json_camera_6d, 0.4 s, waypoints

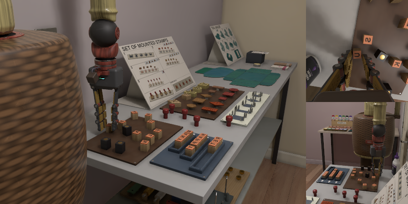R -141 67 931, -1 95 31, 96 10 -27, 26. Camera 395, 1 -95 -32
{"arm": {"position": [-0.141, 0.067, 0.931], "rotation": [0.283, -0.297, 0.912, 0.959, 0.097, -0.266], "gripper": 0.026}}

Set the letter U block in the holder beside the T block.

{"arm": {"position": [-0.141, 0.067, 0.931], "rotation": [0.297, -0.301, 0.906, 0.955, 0.097, -0.280], "gripper": 0.011}}
